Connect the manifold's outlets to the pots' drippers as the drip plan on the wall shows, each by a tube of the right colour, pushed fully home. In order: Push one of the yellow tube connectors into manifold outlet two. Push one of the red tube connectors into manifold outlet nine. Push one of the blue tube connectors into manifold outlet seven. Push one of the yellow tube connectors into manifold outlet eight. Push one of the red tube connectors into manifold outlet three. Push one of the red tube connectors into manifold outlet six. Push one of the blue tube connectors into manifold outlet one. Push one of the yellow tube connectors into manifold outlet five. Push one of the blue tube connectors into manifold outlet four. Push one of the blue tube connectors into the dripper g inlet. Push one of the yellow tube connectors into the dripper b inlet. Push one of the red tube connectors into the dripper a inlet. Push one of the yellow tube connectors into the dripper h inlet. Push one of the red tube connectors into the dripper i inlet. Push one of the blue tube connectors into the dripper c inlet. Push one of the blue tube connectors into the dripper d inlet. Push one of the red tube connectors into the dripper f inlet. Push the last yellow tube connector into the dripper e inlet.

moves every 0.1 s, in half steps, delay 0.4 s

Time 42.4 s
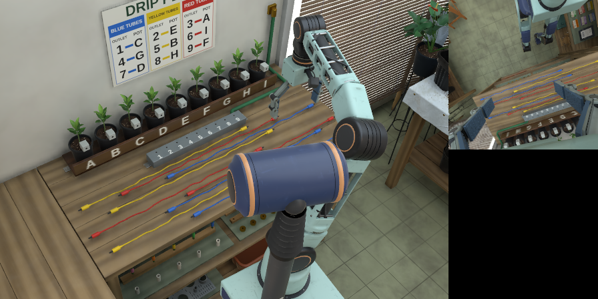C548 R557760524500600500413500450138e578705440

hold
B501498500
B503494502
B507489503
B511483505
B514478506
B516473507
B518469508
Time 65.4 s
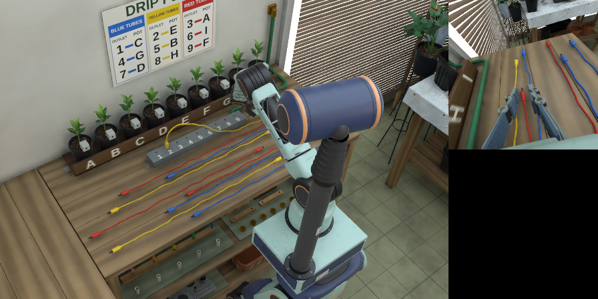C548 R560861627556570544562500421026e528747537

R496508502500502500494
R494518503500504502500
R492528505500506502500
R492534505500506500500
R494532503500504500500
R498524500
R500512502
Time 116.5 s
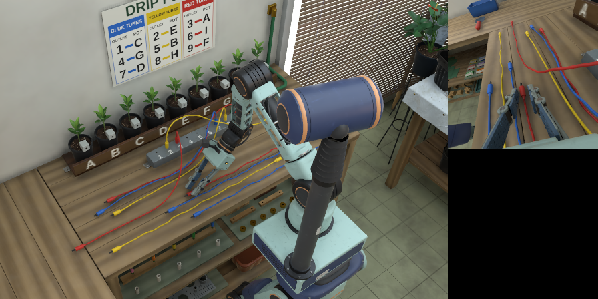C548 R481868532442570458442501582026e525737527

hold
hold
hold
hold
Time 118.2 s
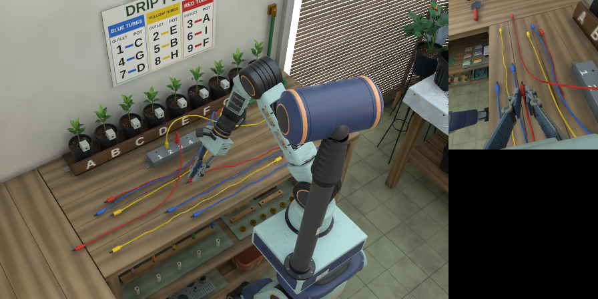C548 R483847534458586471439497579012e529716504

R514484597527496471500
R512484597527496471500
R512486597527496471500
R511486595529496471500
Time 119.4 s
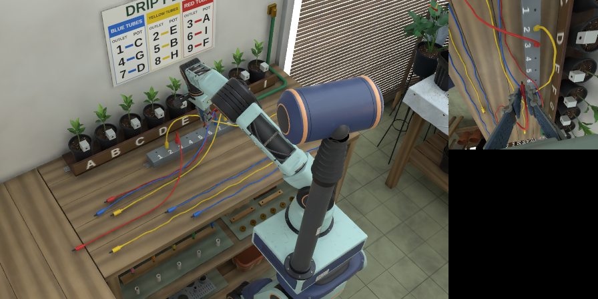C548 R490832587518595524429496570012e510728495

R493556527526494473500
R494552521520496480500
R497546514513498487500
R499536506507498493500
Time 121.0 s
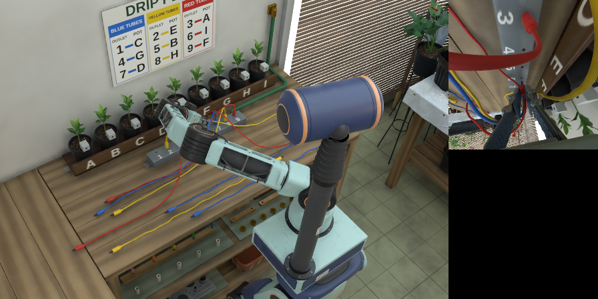C548 R489853602546571554423501564012e487766490

R500524500
R500526500
R500526498
R500526498
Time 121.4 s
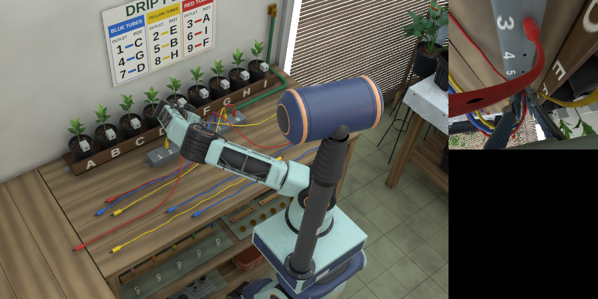C548 R488856602547571553423503564012e487769492

hold
R498518496
R498514496
R500510498
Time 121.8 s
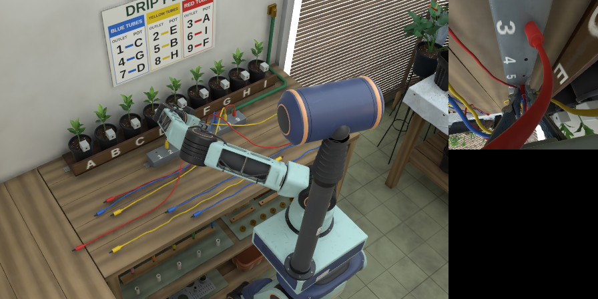C548 R488858602547570554423502564012e486771492

R500504500
R502498500
hold
R502498500
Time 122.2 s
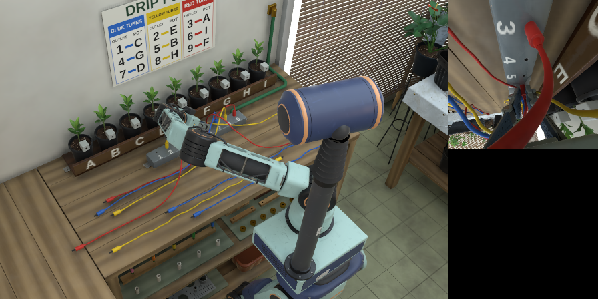C548 R488858602547570554423502564012e486771492

hold
hold
R500498500500500498513
hold
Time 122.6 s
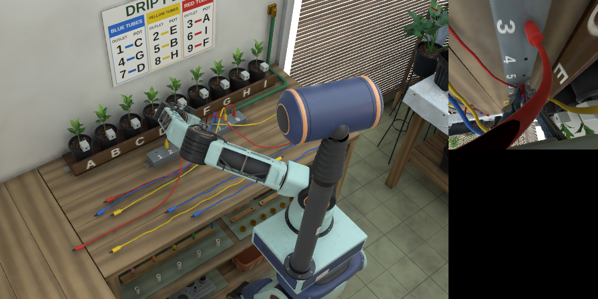C548 R489858602546571553423502564012e487769492

R500498500500500500500
R500500500
R498498496
R493492493
R486480485498500502500
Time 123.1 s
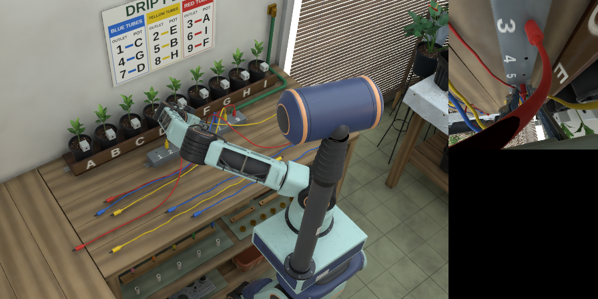C548 R489858602547571553423503564026e487769492

R477462474495502507500
R468444465489504513500
R466430461482504520500
R466420459478504524500
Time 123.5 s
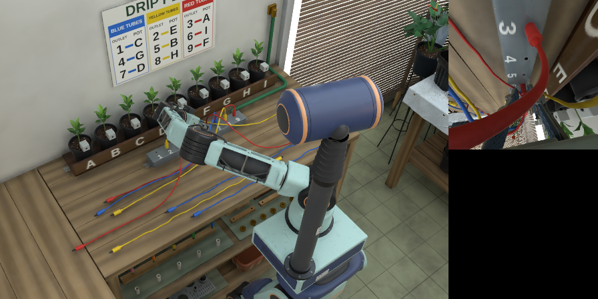C548 R487856600546572552423503564026e487768491

R468420459476506526500
R473432448474508527500
R483456433472506527500
R492478416472506527500
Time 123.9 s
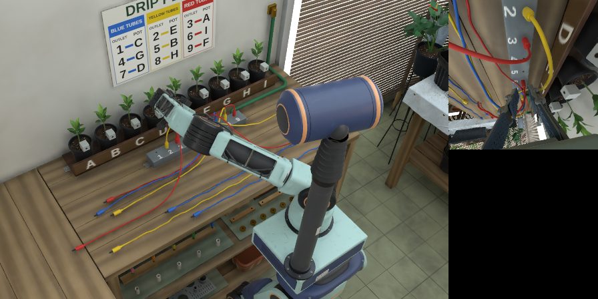C548 R480842592537583543424500566026e493751490

R497496406474506527500
R498506398474506527500
R500508396474506527500e550444477
R500508398474506527500e552448481
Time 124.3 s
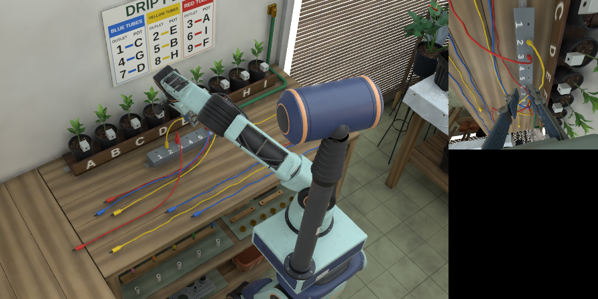C548 R476831580522594527427497569026e500738490

R500508398474506527500
R502508395474506527500
R502506397474506527500
R500508398472506527500
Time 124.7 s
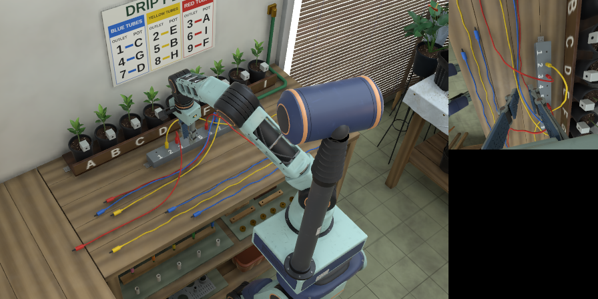C548 R476832556501600507431495573026e515721484

R496512402474506527500
R487524413474506527500
R474540424474506527500
R464556445474506527500
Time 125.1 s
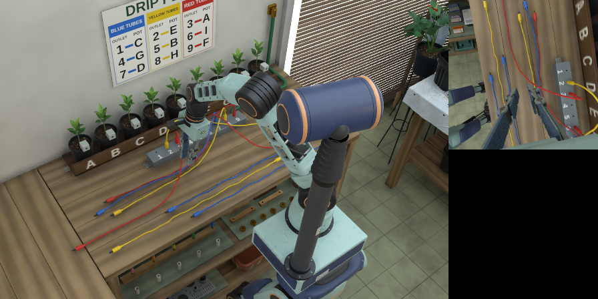C548 R476834536483598492435495576026e525713483

R460568460474506527500e448546559
R463572473474504527500
R474572484474504527500
R487558495480506524500
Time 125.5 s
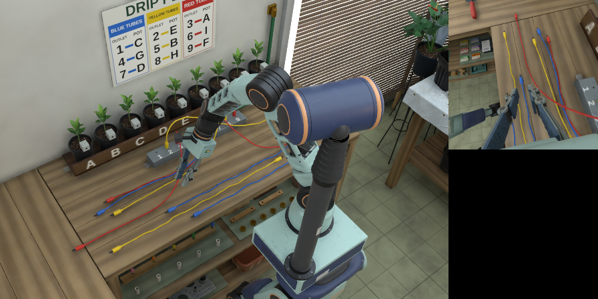C548 R471842517461588474440497580026e529712490

R496544500486504517500
R500530500493502511500
R500518502
R500508500
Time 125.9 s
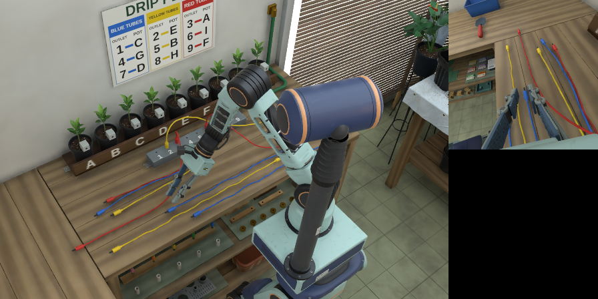C548 R465856513445574462444500583026e519725505

hold
hold
hold
R502508500500498500500
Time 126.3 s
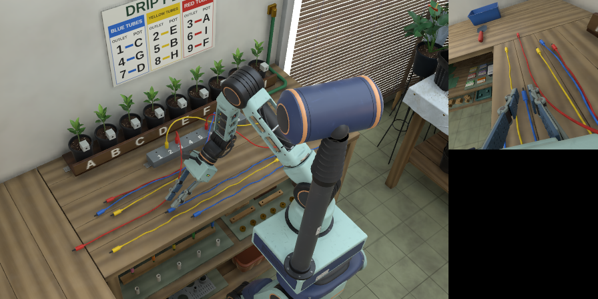C548 R465860513441570460444500583026e516730510

R504516500
R504526500500496498500
R504532500
R502532500
R500522502
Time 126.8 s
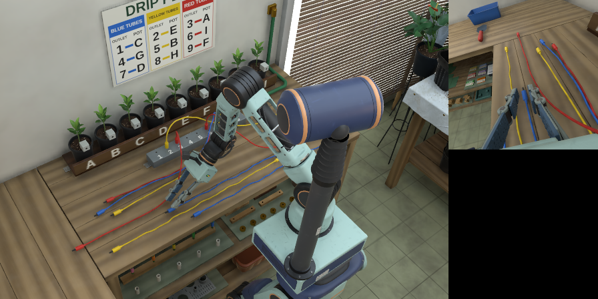C548 R465861513441570460444500583026e516730511

R500512500500500500500
hold
hold
R500504500500500500490
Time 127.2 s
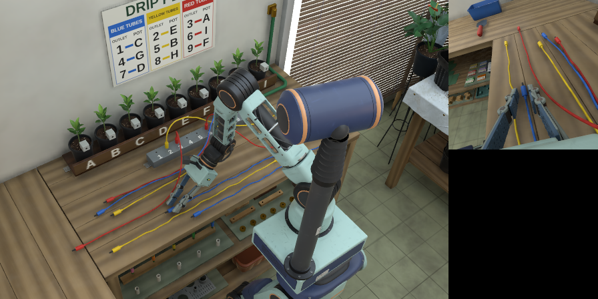C548 R466868513442570458442501582026e513736514

R500504500500500500490
R500504500500500498477
hold
hold
